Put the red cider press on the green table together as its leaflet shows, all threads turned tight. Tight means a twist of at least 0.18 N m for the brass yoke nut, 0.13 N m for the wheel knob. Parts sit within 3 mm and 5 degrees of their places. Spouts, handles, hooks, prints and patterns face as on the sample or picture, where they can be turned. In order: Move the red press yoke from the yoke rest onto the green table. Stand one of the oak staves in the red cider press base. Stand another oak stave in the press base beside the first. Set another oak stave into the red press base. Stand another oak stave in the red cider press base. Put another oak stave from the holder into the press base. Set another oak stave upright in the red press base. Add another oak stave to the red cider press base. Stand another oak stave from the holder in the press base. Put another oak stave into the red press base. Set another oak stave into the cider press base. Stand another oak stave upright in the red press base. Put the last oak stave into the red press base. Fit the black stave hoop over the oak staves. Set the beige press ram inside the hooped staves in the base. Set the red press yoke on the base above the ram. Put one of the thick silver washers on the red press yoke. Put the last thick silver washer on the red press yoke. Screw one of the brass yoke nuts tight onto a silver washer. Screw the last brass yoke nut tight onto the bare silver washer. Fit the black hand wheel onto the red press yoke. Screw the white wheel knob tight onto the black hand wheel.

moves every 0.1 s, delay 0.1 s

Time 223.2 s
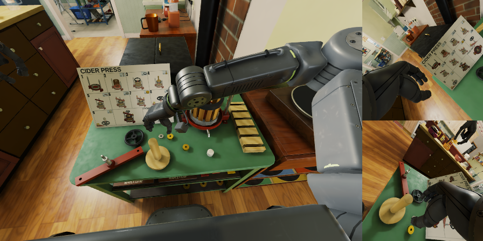C551 R479590309500600501403500523048t512509604i517569605m503570605r490570602l477571591e576533310 L389550328500600500489500401020t512477605i520445606m505444605r492467556l482467550e369541241 E494552

R490511490
hold
R500501498500499500500
hold
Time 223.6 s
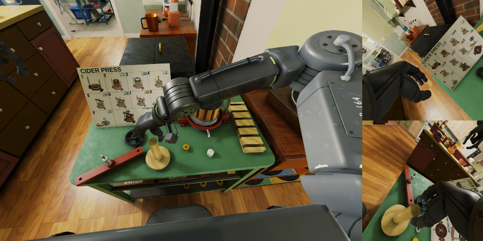C551 R474593305500600500402500518048t512509604i517569605m503570605r490570602l477571591e570535312 L389550328500600500489500401020t512477605i520445606m505444605r492467556l482467550e369541241 E494552

hold
hold
R502510499
R503520498501500500500t500503500i500497500m500497500r500497500l500496500
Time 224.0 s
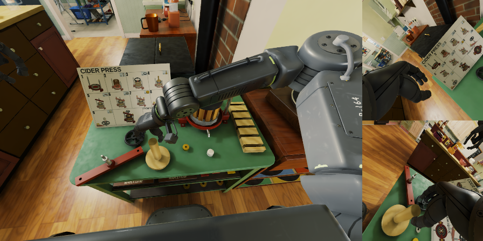C551 R474594305500600500402500517048t512509604i517569605m503570605r490570602l477571591e570535312 L389550328500600500489500401020t512477605i520445606m505444605r492467556l482467550e369541241 E494552

R503527498t500508500i500492500m500492500r500492500l500490500
R502527498t500512500i500488500m500488500r500488500l500487500
R501519498t500511500i500488500m500488500r500488500l500488500
Rt500508500i500495500m500493500l501497500
